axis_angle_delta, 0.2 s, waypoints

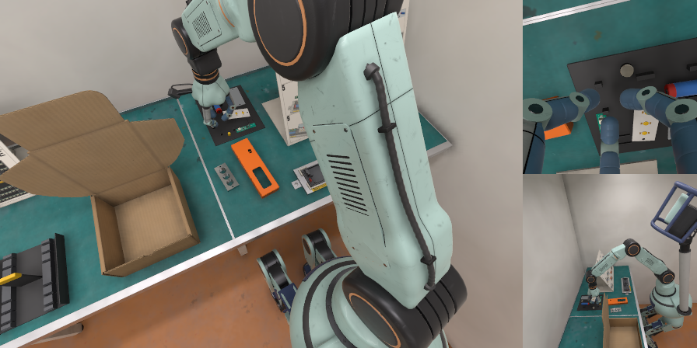R 520 107 66, 0 0 -100, 75 -66 0, 23, tips 0 -19 147, 17 10 146, -17 10 146. Base. Head -25 63. Camera 44 184 613, 41 -19 -89, -42 -91 0

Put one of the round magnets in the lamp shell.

position: 2.5 1.5 -2.3; rotation: 0.24 -0.15 0.96 1.3; gripper: 2.3; thumb: 0.0 0.0 0.0; index: 0.0 0.0 0.0; middle: 0.0 0.0 0.0
base: 0.0 0.1 0.0
head: 0.7 -0.5
